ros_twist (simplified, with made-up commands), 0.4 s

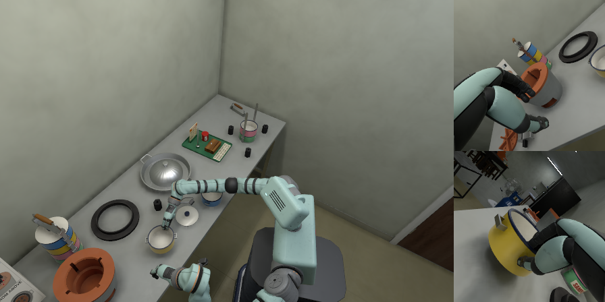R 640 0 84, 8 39 -92, 18 90 40, 0, tips 12 33 104, 18 45 105, 4 46 106. L 523 301 322, 18 -3 -98, -97 16 -18, 37, tips 13 -14 105, 18 -64 106, 3 -64 105. Base. Camera 327 609 1312, 7 -70 -71, -98 -19 8

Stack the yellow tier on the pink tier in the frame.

right_twist: {linear: {x: -0.001, y: -0.001, z: 0.006}, angular: {x: 0.00, y: 0.00, z: 0.00}}
right_gripper: {position: 0.001}
right_thumb: {thumb_x: 0.000, thumb_y: 0.000, thumb_z: 0.000}
right_index: {index_x: 0.000, index_y: 0.000, index_z: 0.000}
right_middle: {middle_x: 0.000, middle_y: 0.000, middle_z: 0.000}
left_twist: {linear: {x: 0.000, y: 0.000, z: 0.000}, angular: {x: 0.00, y: 0.00, z: 0.00}}
left_gripper: {position: 0.037}
left_thumb: {thumb_x: 0.000, thumb_y: 0.000, thumb_z: 0.000}
left_index: {index_x: 0.000, index_y: 0.000, index_z: 0.000}
left_middle: {middle_x: 0.000, middle_y: 0.000, middle_z: 0.000}
cmd_vel: {linear: {x: 0.000, y: 0.000}, angular: {z: 0.000}}
